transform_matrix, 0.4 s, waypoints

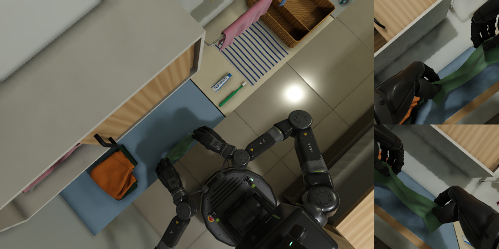R 536 -61 82, 59 14 -79, 77 19 61, 0, tips 17 44 121, 22 57 125, 4 55 125, -13 51 122, -27 53 110. L 538 112 81, 60 -13 -79, -77 17 -61, 0, tips 16 -42 122, 21 -57 125, 4 -57 125, -12 -53 122, -28 -55 109. Base. Camera 507 26 1179, 9 -8 -99, -67 -74 0
right matrix: -0.234 0.771 0.593 0.536 0.972 0.186 0.142 -0.061 -0.001 0.610 -0.793 0.082; gripper: 0.000; thumb: 0.017 0.044 0.121; index: 0.022 0.057 0.125; middle: 0.004 0.055 0.125; ring: -0.013 0.051 0.122; little: -0.027 0.053 0.110
left matrix: -0.213 -0.771 0.600 0.538 -0.977 0.170 -0.128 0.112 -0.004 -0.614 -0.789 0.081; gripper: 0.000; thumb: 0.016 -0.042 0.122; index: 0.021 -0.057 0.125; middle: 0.004 -0.057 0.125; ring: -0.012 -0.053 0.122; little: -0.028 -0.055 0.109
base: 0.000 0.000 0.000

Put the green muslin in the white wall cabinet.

right matrix: -0.235 0.630 0.740 0.531 0.972 0.150 0.180 -0.052 0.002 0.762 -0.648 0.223; thumb: 0.019 0.066 0.110; index: 0.020 0.040 0.118; middle: 0.004 0.048 0.121; little: -0.027 0.054 0.110
left matrix: -0.215 -0.626 0.750 0.533 -0.977 0.142 -0.161 0.121 -0.006 -0.767 -0.642 0.222; thumb: 0.016 -0.050 0.119; index: 0.021 -0.051 0.123; middle: 0.005 -0.055 0.124
